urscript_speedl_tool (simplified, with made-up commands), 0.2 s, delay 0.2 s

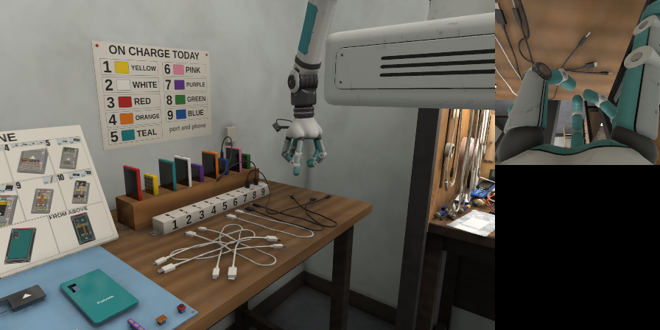R 172 237 976, 5 100 0, 100 -5 -5, 20, tips 0 -18 132, 111 -36 131, 10 14 132, -11 15 133, -112 -36 130. Base. Camera 354, 0 23 97, 100 1 0

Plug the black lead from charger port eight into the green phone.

speedl(in_tool([0.055, 0.065, 0.028, 0.04, -0.05, 1.11]), a=5)
rq_move(222)
set_thumb([0.000, 0.000, 0.000])
set_index([-0.008, 0.000, 0.007])
set_middle([0.000, 0.000, 0.000])
set_ring([0.000, 0.000, 0.000])
set_little([0.000, 0.000, 0.000])
set_base([0.000, 0.000, 0.00])
